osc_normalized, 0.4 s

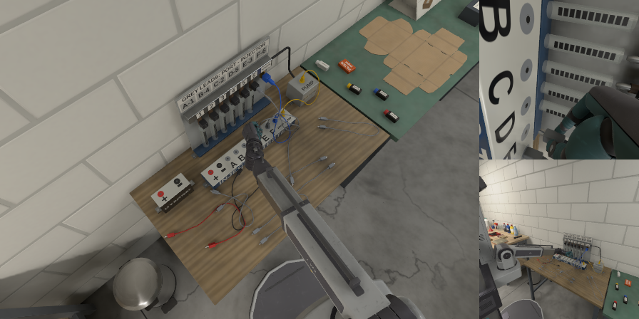R 800 -154 872, 25 -82 -51, 96 29 0, 0, tips 17 45 121, 15 68 123, 7 33 71, -8 28 64, -17 31 57. Base. Camera 269 228 1949, 38 -20 -90, -50 -87 -2

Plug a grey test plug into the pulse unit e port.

[0.011, -0.012, -0.008, 0.000, 0.000, 0.000, 1.00, -0.010, -0.063, 0.031, -0.007, 0.063, 0.017, 0.000, -0.003, -0.007, 0.000, 0.000, 0.000, 0.000, 0.000, 0.000, 0.000, 0.000, 0.000]
